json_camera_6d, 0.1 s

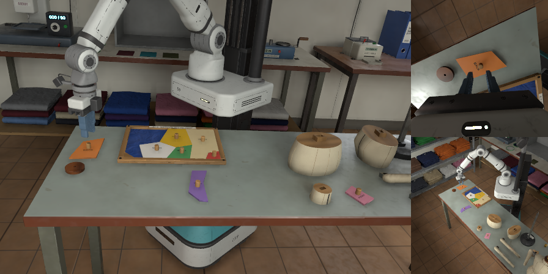R -362 -19 1049, -8 89 46, 22 -43 87, 30. Base. Camera 1294, 7 -89 -45
{"arm": {"position": [-0.362, -0.019, 1.049], "rotation": [-0.972, -0.170, 0.162, 0.221, -0.431, 0.875], "gripper": 0.030}, "base": [0.000, 0.000, 0.000]}

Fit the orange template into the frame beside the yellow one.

{"arm": {"position": [-0.367, -0.003, 1.064], "rotation": [-0.972, -0.170, 0.161, 0.220, -0.432, 0.874], "gripper": 0.030}, "base": [0.000, 0.000, 0.000]}
